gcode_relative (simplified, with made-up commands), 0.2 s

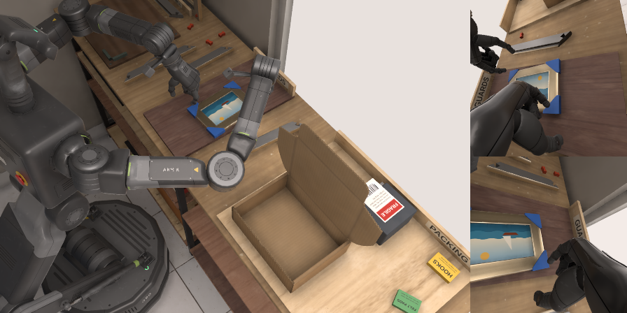R 579 -325 74, -16 -13 -98, 75 63 -21, 34, tips 15 13 124, 15 81 125, 6 43 74, -10 40 66, -21 39 60. L 446 -133 73, -7 20 -98, -34 92 21, 34, tips 15 -13 124, 15 -81 125, 6 -43 75, -10 -40 66, -22 -39 59. Base. Camera -170 -875 1158, 42 36 -83, 65 -76 0

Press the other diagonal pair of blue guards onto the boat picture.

T1 G91 G1 X0.0 Y0.0 Z0.0 A0.0 B0.0 C0.0 S34.9
T2 G91 G1 X0.7 Y0.5 Z-0.4 A0.0 B0.0 C0.0 S34.8
